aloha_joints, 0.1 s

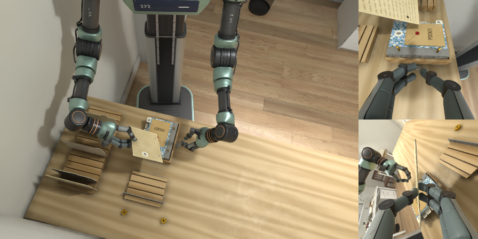R joints 10 13 80 71 -84 61, 504 -136 182, 13 84 -53, 46 -53 -71, 0, tips 0 -7 144, 12 6 146, -12 6 146. L joints 18 -1 65 36 -94 -16, 471 91 87, -17 -60 -79, -96 27 0, 7, tips 0 12 145, 12 -11 147, -12 -12 147. Torso joints 887. Base. Camera 908 -8 1245, -42 5 -90, 2 100 5
[0.313, -0.015, 1.136, 0.627, -1.634, -0.282, 0.05, 0.000, 0.012, 0.145, 0.012, -0.011, 0.147, -0.012, -0.012, 0.147, 0.178, 0.233, 1.400, 1.234, -1.474, 1.071, 0.00, 0.000, -0.007, 0.144, 0.012, 0.006, 0.146, -0.012, 0.006, 0.146, 0.887, 0.000, 0.000, 0.000]

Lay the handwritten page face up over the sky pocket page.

[0.313, -0.015, 1.136, 0.627, -1.633, -0.282, 0.05, 0.000, 0.012, 0.146, 0.012, -0.011, 0.147, -0.012, -0.012, 0.147, 0.059, 0.219, 1.457, 1.288, -1.404, 1.255, 0.00, 0.000, 0.013, 0.132, 0.012, -0.011, 0.137, -0.012, -0.010, 0.138, 0.887, 0.000, 0.000, 0.000]
